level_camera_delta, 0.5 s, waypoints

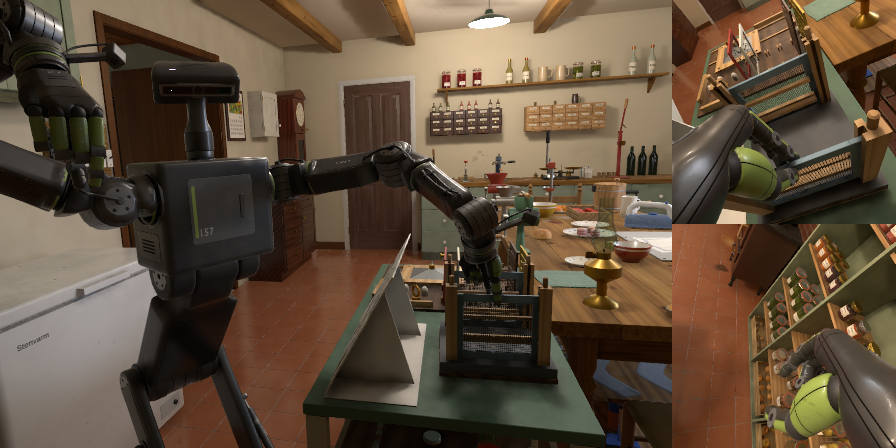R -311 27 562, 0 100 0, 72 0 -69, 22, tips 15 21 124, 15 72 125, 6 43 74, -10 40 66, -21 39 60. L 331 331 932, 24 97 -3, -13 0 -99, 1, tips 15 -37 125, 24 -52 126, 6 -54 124, -10 -43 56, -22 -42 51. Base. Camera 514, -1 17 99, 100 4 0

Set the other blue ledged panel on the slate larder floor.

R500500501t500500500i500500500m500500500r500500500l500499501 L500503499500500501499t503485495i499505498m499506497r500500500l501500500 B499500500
